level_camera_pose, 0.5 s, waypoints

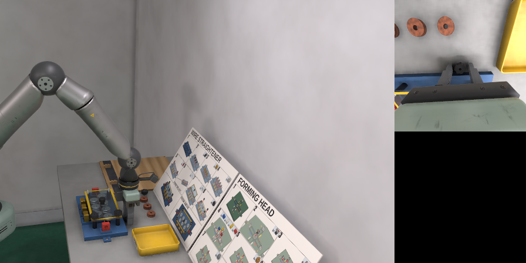R -184 799 1312, 0 100 0, 39 0 -92, 39. Base. Camera 807, 2 33 94, 100 -7 0
R454700578500600500539500408039 B500500500

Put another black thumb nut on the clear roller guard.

R454700578500600500539500408013
